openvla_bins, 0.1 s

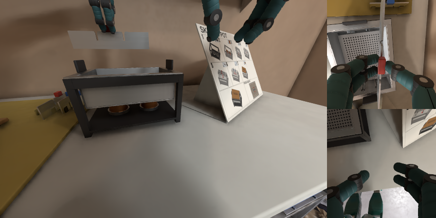R 107 -124 171, -4 80 60, 98 -8 17, 40, tips 0 -29 145, 12 28 147, -12 28 147. L -147 -224 293, -11 82 56, -12 -57 81, 7, tips 0 12 145, 12 -12 146, -12 -12 147. Base. Camera 178, 0 -90 -43

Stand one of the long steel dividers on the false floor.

128 128 128 128 128 128 80 128 128 128 128 128 128 128 128 128 138 132 130 128 119 123 0 128 128 128 128 128 128 128 128 128 128 128 128
